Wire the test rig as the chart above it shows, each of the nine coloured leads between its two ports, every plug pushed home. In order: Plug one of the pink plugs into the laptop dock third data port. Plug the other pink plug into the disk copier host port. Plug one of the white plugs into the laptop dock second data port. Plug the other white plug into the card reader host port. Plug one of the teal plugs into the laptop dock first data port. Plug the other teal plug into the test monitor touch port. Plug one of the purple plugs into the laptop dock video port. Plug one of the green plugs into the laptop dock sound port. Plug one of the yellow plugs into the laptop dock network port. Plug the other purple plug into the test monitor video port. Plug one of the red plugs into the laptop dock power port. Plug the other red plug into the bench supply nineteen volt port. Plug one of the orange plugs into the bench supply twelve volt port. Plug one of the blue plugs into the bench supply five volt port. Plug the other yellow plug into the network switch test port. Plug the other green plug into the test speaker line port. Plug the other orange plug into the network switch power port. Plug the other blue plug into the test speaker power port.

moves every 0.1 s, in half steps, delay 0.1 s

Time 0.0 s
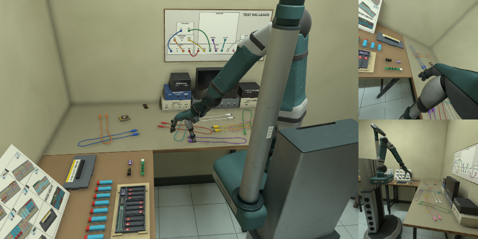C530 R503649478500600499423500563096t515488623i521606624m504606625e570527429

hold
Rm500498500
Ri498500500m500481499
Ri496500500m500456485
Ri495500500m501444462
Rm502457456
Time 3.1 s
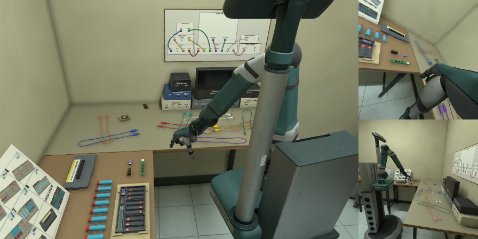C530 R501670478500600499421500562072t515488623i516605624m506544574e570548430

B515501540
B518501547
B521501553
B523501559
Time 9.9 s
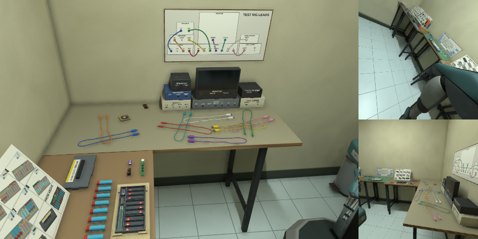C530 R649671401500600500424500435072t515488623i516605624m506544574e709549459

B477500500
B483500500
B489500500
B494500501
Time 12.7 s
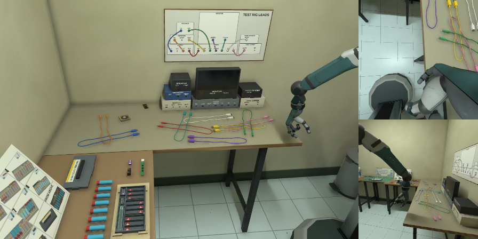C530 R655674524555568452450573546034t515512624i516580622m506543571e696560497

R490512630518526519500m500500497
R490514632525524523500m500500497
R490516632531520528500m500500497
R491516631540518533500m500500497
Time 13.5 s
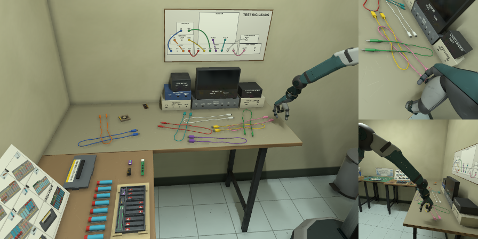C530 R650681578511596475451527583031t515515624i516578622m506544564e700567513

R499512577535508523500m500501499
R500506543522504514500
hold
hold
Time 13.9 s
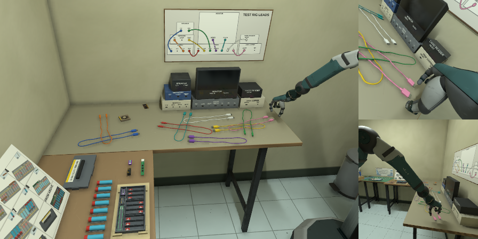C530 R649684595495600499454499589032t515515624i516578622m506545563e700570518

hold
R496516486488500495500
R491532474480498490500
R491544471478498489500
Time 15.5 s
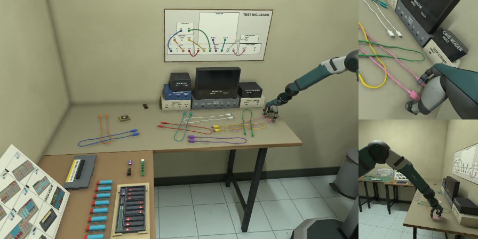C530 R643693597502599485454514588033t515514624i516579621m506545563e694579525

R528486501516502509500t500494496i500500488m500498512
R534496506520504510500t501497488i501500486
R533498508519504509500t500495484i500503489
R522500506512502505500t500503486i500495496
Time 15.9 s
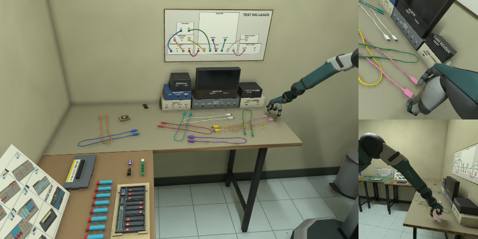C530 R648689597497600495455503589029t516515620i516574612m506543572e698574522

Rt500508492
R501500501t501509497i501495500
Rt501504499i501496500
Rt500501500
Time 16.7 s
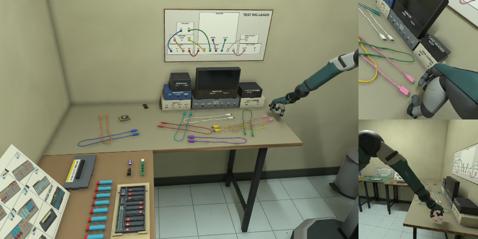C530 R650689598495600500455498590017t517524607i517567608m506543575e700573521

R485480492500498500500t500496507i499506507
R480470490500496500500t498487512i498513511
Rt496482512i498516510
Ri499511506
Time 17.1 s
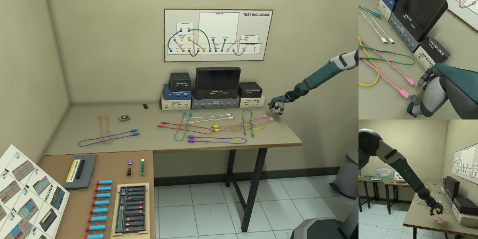C530 R648686597494600500454498589022t517521613i516573614m506543575e700572520

Rt499492503i500509503
hold
R498504493496500499500t501498500i500503501
R499518477487500494500t500499500
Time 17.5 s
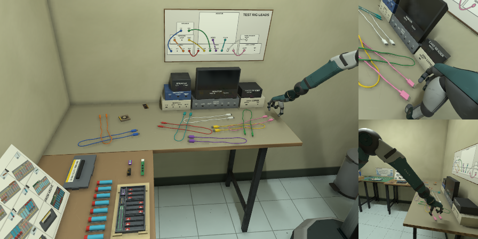C530 R648685597494600500454498589043t514507621i515587621m506543575e700571519

R498532469480500490500
R498540469481498488500
R497542479485498492500t501500500
R498536490493500496500
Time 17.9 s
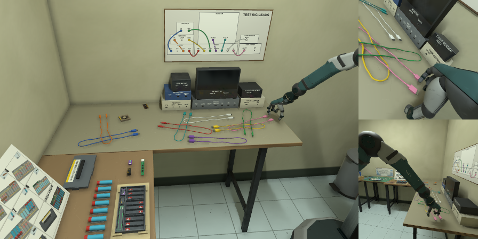C530 R647690591500599489454510588044t515506621i515588621m506543575e698573520

R499526499
R496512504
R492504512
R486502525
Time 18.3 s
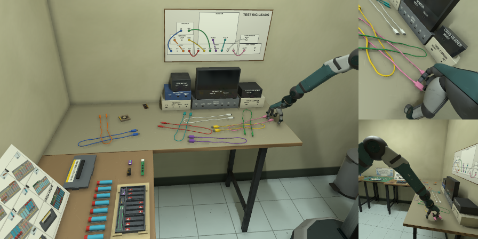C530 R647696590502599485454514588044t516506621i515587621m506543575e696577523

R482500532
R480494535
R486484525
R496468507
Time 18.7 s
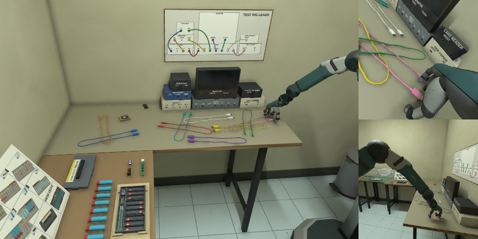C530 R644696596502599485454514588044t516506621i515587621m506543575e694580525

R508462497503500503500t500504496i500493490
R521472497510502506500t500512486i501488486
R531490504516504509500i501489488
R536498508520504510500t500509490i501491494
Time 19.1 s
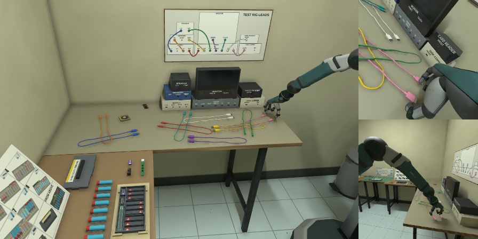C530 R645689597500599488454510588035t516512616i515579613m506543575e696576523

R530498508519502509500t501507497i501492499
Rt501505499i501495500
R506500502t501503500i501495500
hold
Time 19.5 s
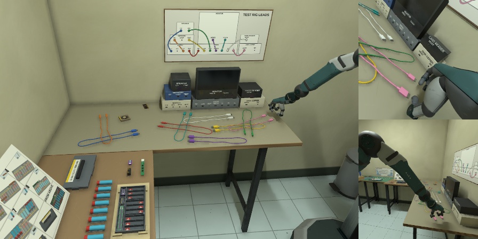C530 R650689599494600500456497590019t516522607i517569608m506543575e699574522

Ri500498500
Rt500503500
hold
R497506497t500500499i500498499m500500499
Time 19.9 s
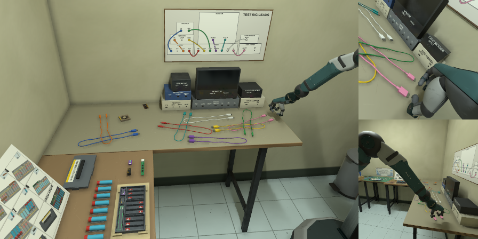C530 R650689599494600500456498590016t517525607i517567608m506543575e700574522

R487518491500498500500t500502499i500496499m500500498
R477532487500496500500t500500499i500499500m500501500
R471544482500494500500t500503499i500498499m500500499
R472548483500494500500t501501500i500502500m500500501
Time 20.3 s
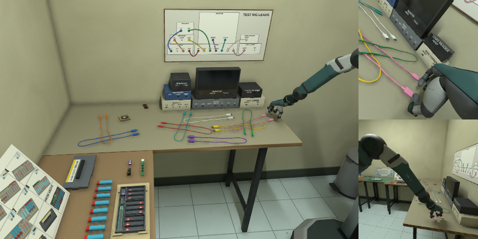C530 R647694597494600500454498589013t517526606i518565607m506544573e698575523

R482540490
R493528496t500500501
Ri500501501
hold
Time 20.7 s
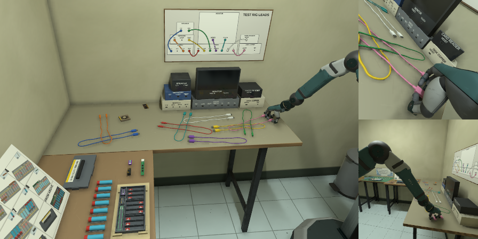C530 R644701595494600499452498588012t517527606i518566607m506543574e694580525

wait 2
R500498500t500505500i500495500
hold
Ri500495500
Ri501495500
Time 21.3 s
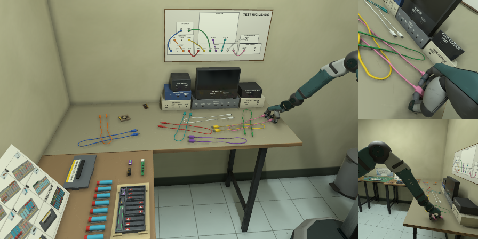C530 R644701595494600500452498588008t517531606i518564608m506543574e694580525

Ri501495500
Rt500499500i500499499
Rt501499499i500498498m500500499
Rt501501498i500498498m500500497
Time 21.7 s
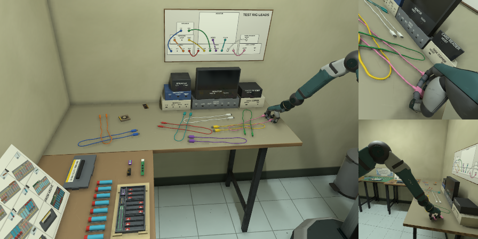C530 R644701595494600500452498588005t517532607i518560609m506543574e694580525

hold
Rt500503499i500497499m500500497
Rm500500497
Rm500500497
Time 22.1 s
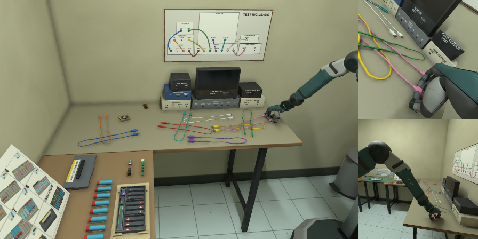C530 R644701595494600500452498588005t518532605i518560607m506543571e694580525

Rt500502499i501496499m500500497
R500500500501498499500m500500497
R500500500507488493500m500500497
R499500499513474485500
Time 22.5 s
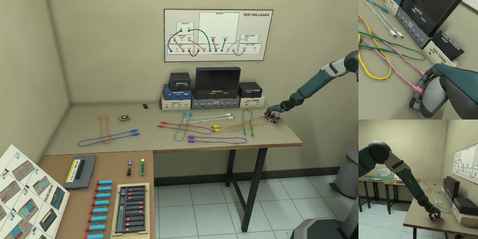C530 R644701595495600500452498587004t518533606i518560608m506543567e694580525

R499500499518462476500
R497500500524456473500m500501499
R497500500527452473500
R499500499529452473500
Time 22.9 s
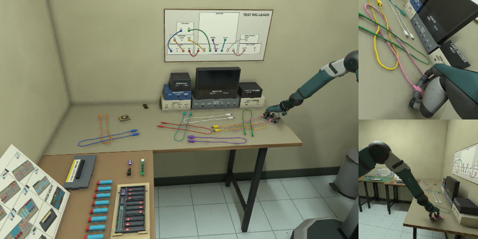C530 R644701596507599512431496573004t518533606i519560608m506544565e693580525

R500500497535454475500
R500502497538456478500
R500502497541458480500
R500502497544462480500
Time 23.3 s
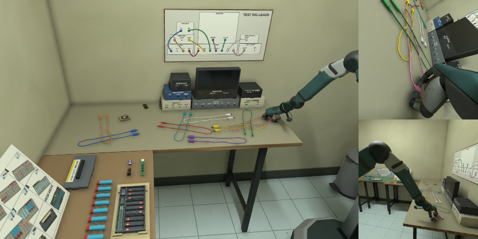C530 R644700596516590539411496545004t518533606i519560608m506544565e692580524

R500502497549464484500
R500502497552468487500
R501502499546476490500
R501502499538482493500
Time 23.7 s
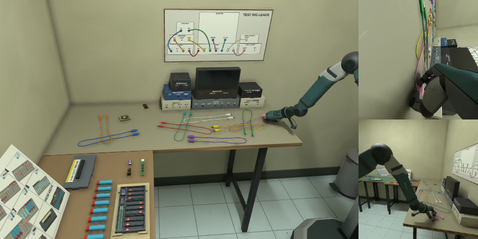C530 R644699597512570570402497520004t518533606i518560608m506544565e690582524

R500502500522490496500
R500502500
hold
hold
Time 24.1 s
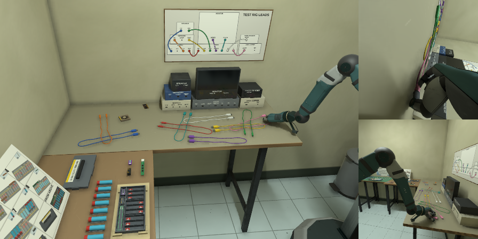C530 R644699597508556583401498511004t518533606i518560608m506544565e688585526

hold
hold
R500498500t500505498i501491495m500500501
R500482500t501511495i503486492
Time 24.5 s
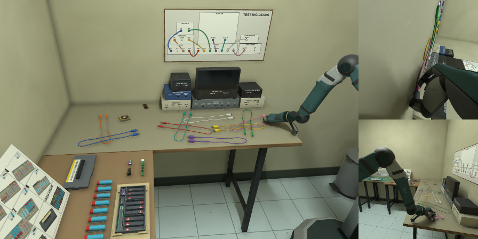C530 R644699597508556582401498512004t518533606i518560608m506544565e688585526

R500464500t501515492i503483489m500500499
R499448499
R499444499t502517491i497484489
R500446500i500483489m500501499
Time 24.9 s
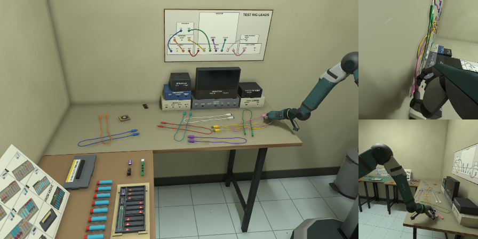C530 R644693597508556582401498512004t517533606i522559608m506544564e690581523

R501454501
R500470503
R499488501
hold
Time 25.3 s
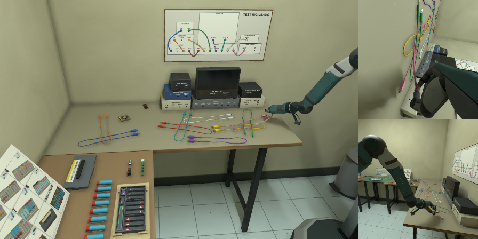C530 R644684597508556582401498512004t517533607i518559609m506545563e694574519

hold
R476498509497498500500
R449498519490496499500
R420496530486496498500
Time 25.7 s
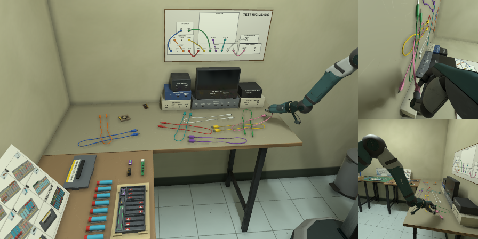C530 R642683598508557582401498511004t517533607i518559609m506545563e693574519

R404494536481496497500
R395494538481496497500
R393494536481496497500
R396496539481498497500
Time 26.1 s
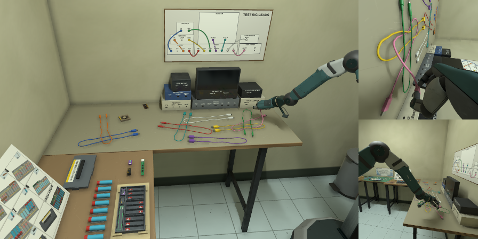C530 R625683605507566575400501509004t517533607i518559609m506545563e687580520

R402498541484498497500
R417506549489500498500
R430512553
R445516553
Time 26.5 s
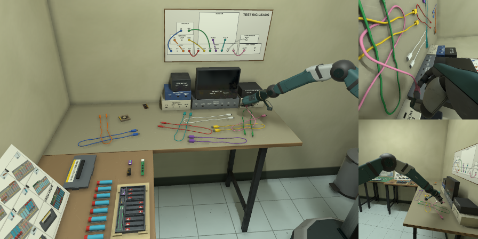C530 R606683614509573567400505508004t517533607i518559609m506545563e680593525

R460514545
R479510530
R492504512500500500500
hold
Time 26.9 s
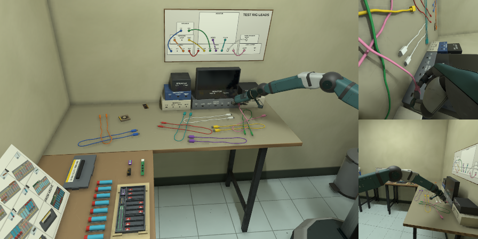C530 R597686624509574567400505508004t517533607i518559609m506545563e676608529

hold
R501500499501500501500
hold
R500502500
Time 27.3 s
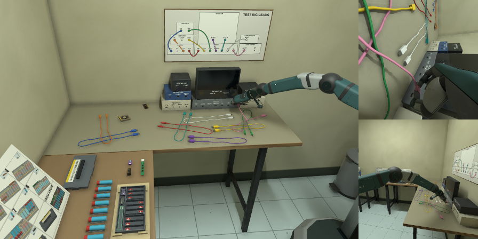C530 R597686624509574567400505508004t517533607i518559609m506545563e675608529

R495510506
R491520510
R491528513
R492528512t504517490m500500499
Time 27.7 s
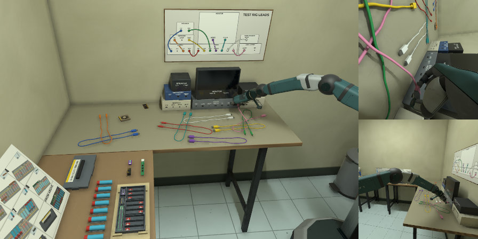C530 R596688625509574567400505508004t517533607i518559609m506545563e675611530

R492526512
R491524510
R495516506
R497506503500500503500
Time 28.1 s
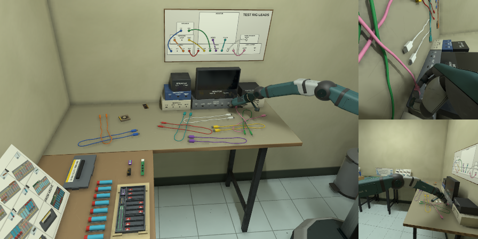C530 R595694627509574567400505508005t518533607i518559608m506545562e674620531

R500498500
hold
R500498500500500500500
R500500500
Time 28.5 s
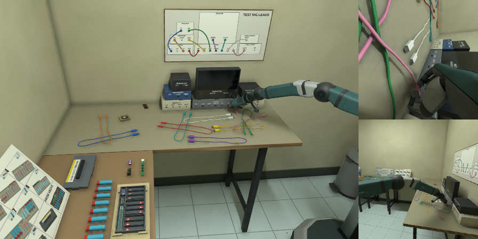C530 R594694628509574567400504509005t518533607i518559608m506545562e674620532

hold
R499500501
R497498503
R496500504
hold
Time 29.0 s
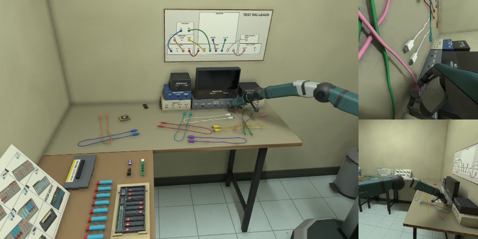C530 R594694628509574567400504509005t519533607i518559608m506545562e674621532

hold
hold
hold
hold
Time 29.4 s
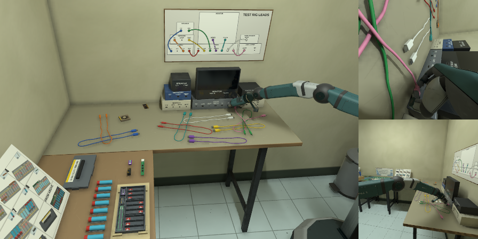C530 R594694628509574567400504509005t519533607i518559608m506545562e674622532

R499498501
R499498504
R499500507
R499500507
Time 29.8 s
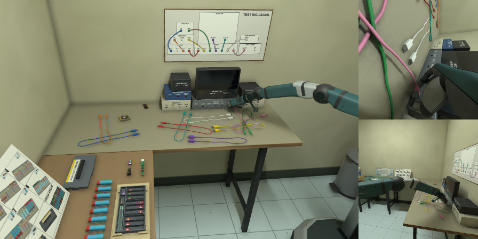C530 R594694629509574567400504509005t519533607i518559608m506545562e674623532

R499498507
R500500506
R499500507
R499500507500500500500
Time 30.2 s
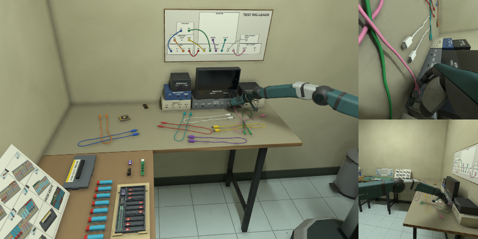C530 R593694630509574567401504509005t519533607i518559608m506545562e674626532

hold
hold
R504500504t500516491i503485491
R509500502500502500500t499512493i502487493
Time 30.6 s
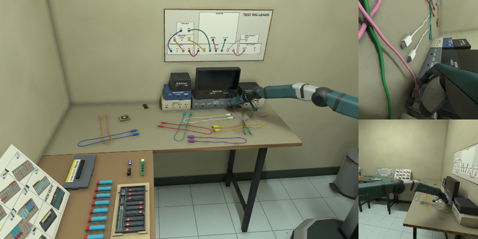C530 R593694631509574567401504509005t519533607i518559608m506545562e674627532

R511500502t499510494i502489494
R513500503t500508495i502491495
R514500505500502500500t500507496i502491496
R517500505t501506497i502492496
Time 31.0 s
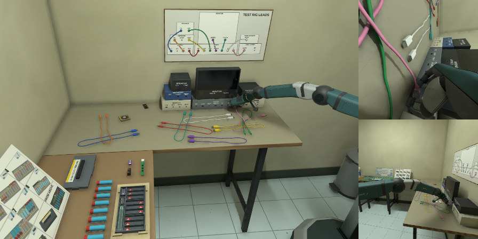C530 R594694631510574567401504510005t518533606i518560608m506545562e674625532

R514502505t500505498
Ri501491496
Rt501504498
Ri500491496
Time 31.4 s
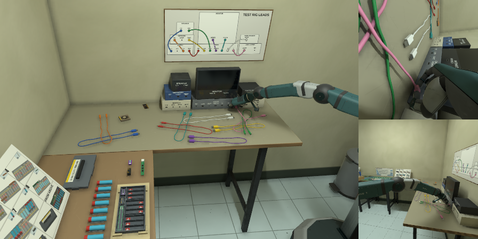C530 R596694631510574567401504510005t517533606i519561609m506545562e674623533

R506498505i501492496
hold
Rt502507497i502489495m500500501
Rt502511495i502486492
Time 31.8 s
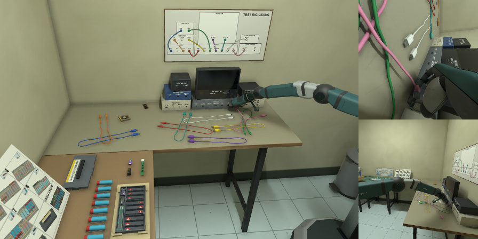C530 R596694631510574567401504510006t517533606i519561609m506545562e675623533

Ri502485492
R507500507t502511495
R509498511
R511498512499502501500m500500499
